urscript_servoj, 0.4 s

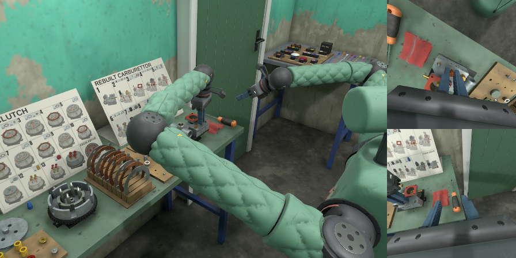R joints 133 74 -116 136 61 -69 -111, 666 -342 1016, 79 -1 -62, -1 -100 0, 48. L joints 109 14 -98 90 -72 87 90, 749 -142 945, 0 0 -100, -26 97 0, 10. Torso joints 453. Base. Camera 49 835 1626, 52 -68 -52, -79 -61 2
servoj([2.3131, 1.2879, -2.0180, 2.3806, 1.0636, -1.2080, -1.9341]) # right
rq_move(144) # right
servoj([1.9067, 0.2388, -1.7052, 1.5781, -1.2504, 1.5148, 1.5728]) # left
rq_move(231) # left
set_torso([0.453])
set_base([0.000, 0.000, 0.0000])

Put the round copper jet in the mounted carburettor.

servoj([1.8991, 0.2400, -1.7105, 1.5836, -1.2586, 1.5060, 1.5754]) # left
rq_move(255) # left
set_base([0.000, 0.000, -0.0001])
